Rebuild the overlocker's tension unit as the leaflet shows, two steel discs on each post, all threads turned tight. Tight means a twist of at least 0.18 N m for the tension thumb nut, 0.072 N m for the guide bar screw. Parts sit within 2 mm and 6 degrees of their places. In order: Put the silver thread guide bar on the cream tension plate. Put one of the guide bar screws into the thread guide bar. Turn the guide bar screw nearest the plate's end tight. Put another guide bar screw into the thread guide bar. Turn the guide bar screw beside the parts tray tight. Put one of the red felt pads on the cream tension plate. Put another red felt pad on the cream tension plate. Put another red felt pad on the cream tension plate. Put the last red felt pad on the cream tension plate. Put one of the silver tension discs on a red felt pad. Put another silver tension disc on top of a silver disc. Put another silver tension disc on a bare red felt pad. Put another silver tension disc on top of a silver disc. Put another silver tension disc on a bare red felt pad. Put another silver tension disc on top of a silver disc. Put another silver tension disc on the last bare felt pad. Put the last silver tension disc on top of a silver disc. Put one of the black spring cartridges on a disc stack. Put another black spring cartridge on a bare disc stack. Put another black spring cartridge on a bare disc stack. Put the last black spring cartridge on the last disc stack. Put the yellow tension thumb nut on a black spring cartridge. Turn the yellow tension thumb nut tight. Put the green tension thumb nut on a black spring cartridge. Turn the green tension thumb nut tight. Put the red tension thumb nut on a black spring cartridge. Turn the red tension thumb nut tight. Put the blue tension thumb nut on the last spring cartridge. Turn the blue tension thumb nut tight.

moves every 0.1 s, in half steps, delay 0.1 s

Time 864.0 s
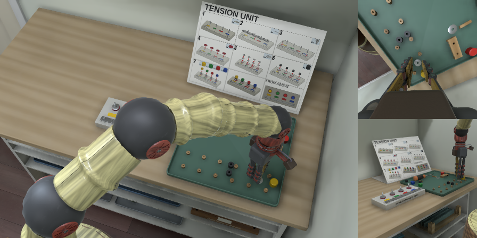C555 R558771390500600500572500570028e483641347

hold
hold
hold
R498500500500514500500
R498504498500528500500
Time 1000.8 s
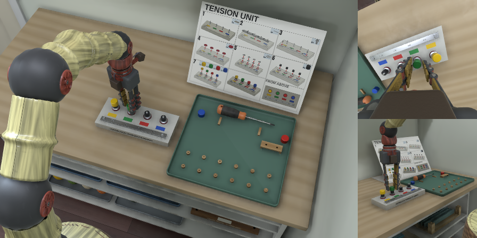C555 R455765454500600500424500565028e435633370

R502496498500610500500
R500496498500610500500
R500496498500610500500
R502496498500610500500
R502496498500610500500
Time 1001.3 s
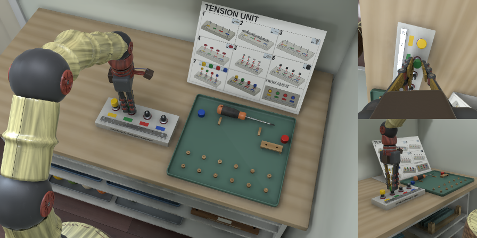C555 R455765453500600500518500598024e435633370

R502496498500610500500
R502496498500610500500
R502496498500610500500
R502496498500608500500
R502496498500608502500
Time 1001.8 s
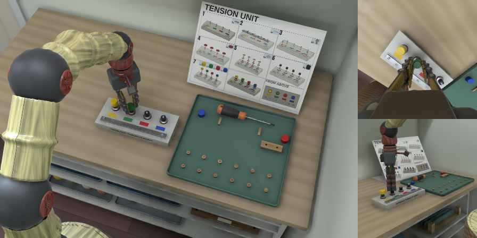C555 R455765453500600500594500535024e435633370

R502496498500610502500
R502496498500610502500
R502496498500610502500
R502496498500610502500
R502496498500610500500
